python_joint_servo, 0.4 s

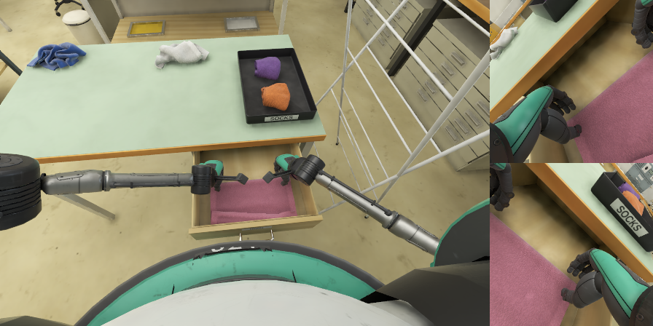R joints 5 37 -40 99 10 -52 40, 396 -172 706, -10 -1 -100, 99 12 -10, 33, tips 15 23 124, 21 70 126, 4 71 125, -13 72 122, -27 73 109. L joints 58 30 -108 93 16 -56 93, 397 52 705, -10 1 -100, -99 11 10, 32, tips 15 -23 125, 21 -70 126, 4 -71 125, -13 -72 122, -27 -73 109. Torso joints 328. Base. Head -6 57. Camera 89 -7 1368, 50 -5 -87, -10 -99 0
right.servo_j([0.090, 0.639, -0.696, 1.733, 0.166, -0.903, 0.698])
right.gripper.move(0.033)
right.move_thumb(0.015, 0.023, 0.124)
right.move_index(0.021, 0.070, 0.126)
right.move_middle(0.004, 0.071, 0.125)
right.move_ring(-0.013, 0.072, 0.122)
right.move_little(-0.027, 0.073, 0.109)
left.servo_j([1.008, 0.517, -1.890, 1.620, 0.278, -0.971, 1.615])
left.gripper.move(0.032)
left.move_thumb(0.015, -0.023, 0.125)
left.move_index(0.021, -0.070, 0.126)
left.move_middle(0.004, -0.071, 0.125)
left.move_ring(-0.013, -0.072, 0.122)
left.move_little(-0.027, -0.073, 0.109)
torso.move(0.328)
base.move(0.000, 0.000, 0.000)
head.move(-0.101, 1.001)

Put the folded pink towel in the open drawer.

right.servo_j([0.109, 0.633, -0.720, 1.692, 0.161, -0.875, 0.711])
right.move_thumb(0.015, 0.022, 0.124)
right.move_index(0.021, 0.071, 0.126)
right.move_little(-0.027, 0.073, 0.110)
left.servo_j([0.993, 0.500, -1.889, 1.578, 0.268, -0.949, 1.616])
left.gripper.move(0.034)
left.move_index(0.021, -0.071, 0.126)
left.move_middle(0.004, -0.072, 0.125)
